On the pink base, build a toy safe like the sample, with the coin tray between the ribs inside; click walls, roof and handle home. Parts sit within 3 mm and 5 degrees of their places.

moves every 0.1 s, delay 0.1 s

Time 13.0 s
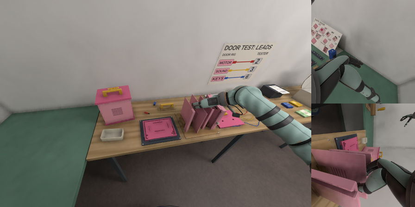C542 R560593352487574566402498482021t513523604i520556605m505556605e624576268 L380530277442550564555467577080t513510603i518411604m503411605e387503204 E490532

Ri500496500m500495500
Rt500504500i500495500m500495500
Rt500504500m500495500
Rt500504500i500495500m500495500
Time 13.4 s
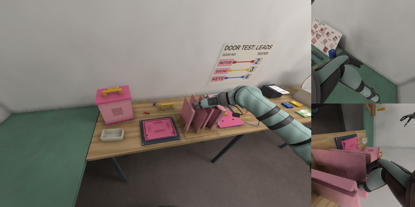C542 R560593352487574566402498482010t513528604i520551605m505551605e624576268 L380530277442550564555467577080t513510603i518411604m503411605e387503204 E490532

Rt500504500i500495500m500495500
Rt500504500i500495500m500495500
Rt500504500i500495500m500495500
Rt500502499i500499499m500499499
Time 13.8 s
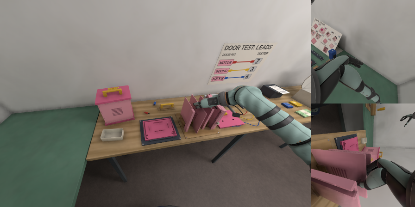C542 R560593352487574566402498482002t513531605i520546606m505546606e624576268 L380530277442550564555467577080t513510603i518411604m503411605e387503204 E490532

Rt501507497i499498498m500498498
Rt501512495i499496498m499496497
Rt501512495
Rt501511496i499495498m499495497
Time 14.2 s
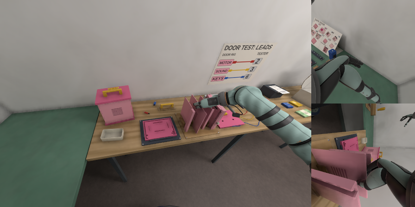C542 R560593352487574566402498482000t513533604i520545605m505546605e624576268 L380530277442550564555467577080t513510603i518411604m503411605e387503204 E490532

Rm500494497
hold
hold
Rt502510497
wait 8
R500489498
R500478498
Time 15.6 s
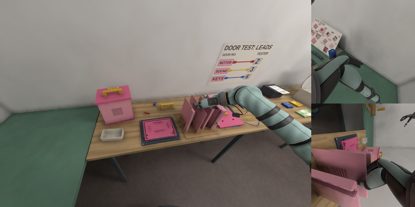C542 R560593352487574566402498482000t513533604i520545605m505545605e624576268 L380530277442550564555467577080t513510603i518411604m503411605e387503204 E490532

R500465499
R499453499
R499447499
R500446499
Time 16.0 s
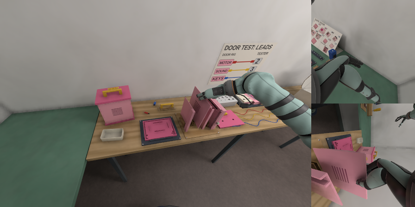C542 R560576352487574566402499482000t513533604i520545605m505545605e624567270 L380530277442550564555467577080t513510603i518411604m503411605e387503204 E490532

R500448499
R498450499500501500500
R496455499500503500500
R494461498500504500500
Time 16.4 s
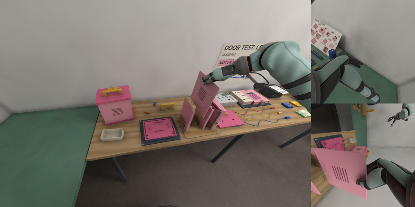C542 R560554352488575566401499483000t513533604i520545605m505545605e623554275 L380530277442550564555467577080t513510603i518411604m503411605e387503204 E490532

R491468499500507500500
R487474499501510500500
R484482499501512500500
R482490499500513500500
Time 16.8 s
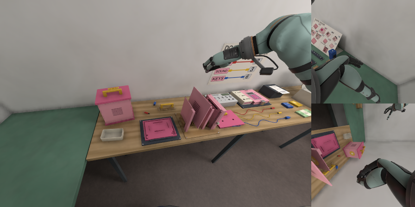C542 R555542352497575567400499496000t514537603i520544604m505542603e621546279 L380530277442550564555467577080t513510603i518411604m503411605e387503204 E490532

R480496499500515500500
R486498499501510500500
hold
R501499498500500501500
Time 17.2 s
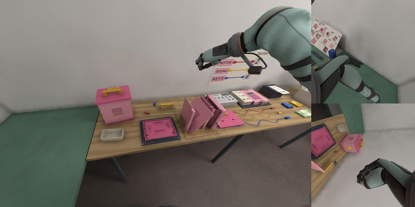C542 R549541352508574566401500512000t514537603i520544604m505542603e618542282 L380530277442550564555467577080t513510603i518411604m503411605e387503204 E490532

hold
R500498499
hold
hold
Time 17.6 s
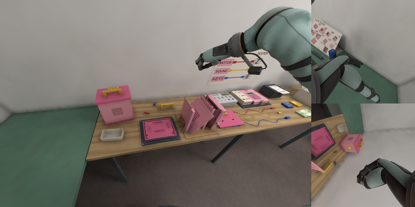C542 R549541352507575566401499512000t514537603i520544604m505542603e618542282 L380530277442550564555467577080t513510603i518411604m503411605e387503204 E490532

R505505495500499502500t499498500i500503501m500504501
R511513490501497504500t499489501i501509501m500511502
R518521485501495506500t499483501i500513501m500516502
R522526481501494508500i500512500e524502457
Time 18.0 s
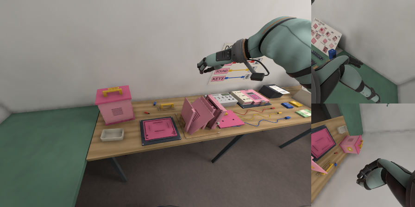C542 R552545349502574567401495509003t513532604i520549605m505548604e621544278 L380530277442551564555467577080t513510603i518411604m503411605e387503203 E490532

R522529480501493508500e521508458
R521530480501493508500m500503500e515531469
R523532481501493509500e511553474
R527535479501493509500
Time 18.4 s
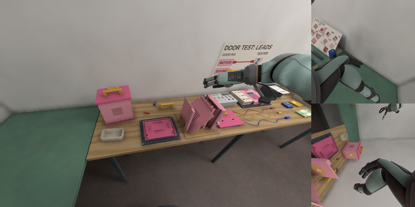C542 R561558341486572568402482499025t513520604i520558605m505558605e630551261 L380530278442550564555467577080t513510603i518411604m503411605e387503204 E490532

R530538477501493510500
R529539476502492510500
R526540478501492509500
R518541484500495507500
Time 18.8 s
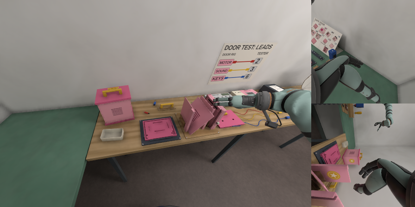C542 R573575331468566567406467487026t513520604i520559605m505558605e630578246 L380529277442550564555467577080t513510603i518411604m503411605e387503204 E490532

R509542491500497504500
R502534499
R496524505
R494516509
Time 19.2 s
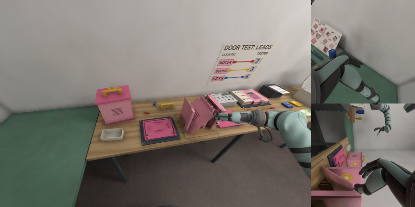C542 R576591329461564566409462483026t513520604i520559605m505558605e625593239 L380530278442550564555467577080t513510603i518411604m503411605e387503204 E490532

R493511510
R493510510
R493509509
R495506507
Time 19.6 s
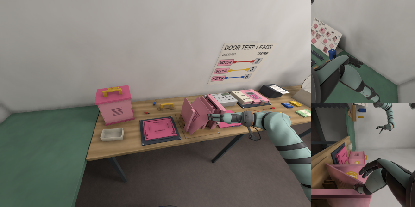C542 R573597334461565566409462483026t513520604i520559605m505558605e622596243 L380530278442550564555467577080t513510603i518411604m503411605e387503204 E490532

R497503504
hold
hold
hold
R498498499t500504500i500496500m500496500
